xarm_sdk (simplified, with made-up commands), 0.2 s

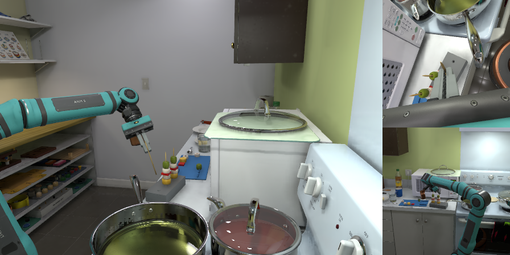R 430 186 180, 44 -49 -75, -88 -38 -27, 3. Base. Camera 642 -783 491, -5 97 -23, 100 5 -2
arm.set_servo_cartesian([429.5, 185.9, 179.7, -160.0, -37.0, -78.8])
arm.set_gripper_position(23)
base.move(0.0, 0.0, 0.0)

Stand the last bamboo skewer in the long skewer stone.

arm.set_servo_cartesian([446.7, 165.3, 183.2, -167.2, -42.9, -66.7])
arm.set_gripper_position(0)
base.move(0.1, 0.2, 0.0)
